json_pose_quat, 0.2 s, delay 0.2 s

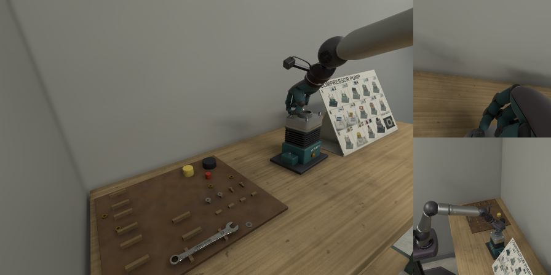R 646 -148 183, 10 16 -98, 87 -50 0, 3, tips 17 33 107, 19 58 109, 6 44 64, -10 42 57, -22 42 52. Base. Camera 183 429 417, 82 -42 -40, -48 -87 -9
{"arm": {"position": [0.646, -0.148, 0.183], "rotation": [0.047, -0.861, -0.499, -0.084], "gripper": 0.003, "thumb": [0.017, 0.033, 0.107], "index": [0.019, 0.058, 0.109], "middle": [0.006, 0.044, 0.064], "ring": [-0.010, 0.042, 0.057], "little": [-0.022, 0.042, 0.052]}, "base": [0.000, 0.000, 0.000]}

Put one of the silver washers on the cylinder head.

{"arm": {"position": [0.645, -0.147, 0.183], "gripper": 0.000, "thumb": [0.018, 0.038, 0.105], "index": [0.020, 0.053, 0.106], "little": [-0.021, 0.041, 0.053]}}
